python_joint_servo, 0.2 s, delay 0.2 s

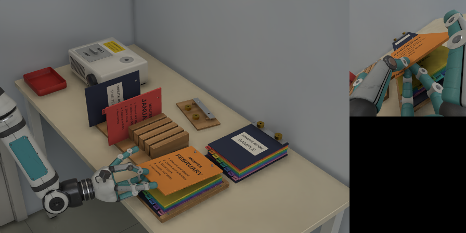R joints 59 83 72 139 73 11, 577 -569 830, 93 -36 4, 1 -8 -100, 1, tips 0 -8 146, 89 -29 145, 4 8 146, -6 7 147, -89 -29 145. Torso joints 708. Base. Camera -52 -1415 1756, 54 62 -57, 76 -65 1
arm.servo_j([1.038, 1.457, 1.264, 2.434, 1.282, 0.192])
arm.gripper.move(0.001)
arm.move_thumb(0.000, -0.008, 0.146)
arm.move_index(0.089, -0.029, 0.145)
arm.move_middle(0.004, 0.008, 0.146)
arm.move_ring(-0.006, 0.007, 0.147)
arm.move_little(-0.089, -0.029, 0.145)
torso.move(0.708)
base.move(0.000, 0.000, 0.000)

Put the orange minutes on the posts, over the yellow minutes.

arm.servo_j([1.037, 1.438, 1.283, 2.420, 1.230, 0.181])
arm.gripper.move(0.019)
arm.move_thumb(-0.003, 0.021, 0.123)
arm.move_index(0.090, -0.029, 0.145)
arm.move_middle(-0.012, -0.015, 0.125)
arm.move_ring(0.010, -0.008, 0.133)
arm.move_little(-0.090, -0.029, 0.145)
